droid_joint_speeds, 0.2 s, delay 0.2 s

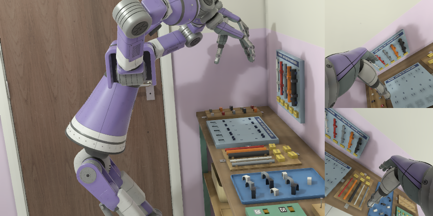R joints 24 128 28 122 108 -62 49, 422 -237 359, 0 0 -100, 100 0 0, 96, tips 15 -12 123, 21 106 124, 4 106 125, -13 107 122. L joints 123 35 -53 107 72 -115 61, 482 118 386, 0 0 -100, -100 0 0, 96, tips 15 12 123, 21 -106 124, 4 -106 125, -13 -107 122. Torso joints 443. Base. Camera 137 -1888 626, 1 97 -25, 100 -3 -8

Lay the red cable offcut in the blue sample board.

[-0.01, 0.01, 0.01, 0.00, 0.00, 0.00, 0.01, 0.00, 0.000, 0.000, 0.000, 0.000, 0.000, 0.000, 0.000, 0.000, 0.000, 0.000, 0.000, 0.000, 0.00, 0.01, 0.00, 0.00, 0.00, 0.00, -0.01, 0.00, 0.000, 0.000, 0.000, 0.000, 0.000, 0.000, 0.000, 0.000, 0.000, 0.000, 0.000, 0.000, 0.000, -0.018, -0.156, 0.00]
